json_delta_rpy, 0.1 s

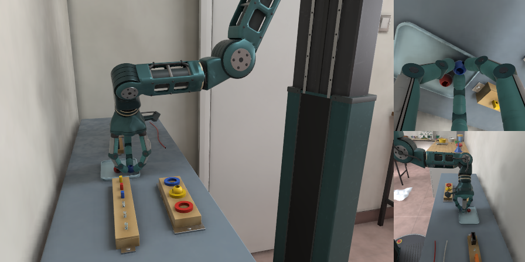R 457 -129 24, 0 0 -100, 21 98 0, 17, tips 0 -16 152, 15 9 152, -14 8 153. Camera 669 640 347, -45 -85 -28, -88 47 1

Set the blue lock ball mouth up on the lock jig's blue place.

{"arm": {"position": {"x": 0.0, "y": 0.0, "z": 3.0}, "rotation": {"roll": 0.0, "pitch": 0.0, "yaw": 0.5}, "grip": 0.01}}
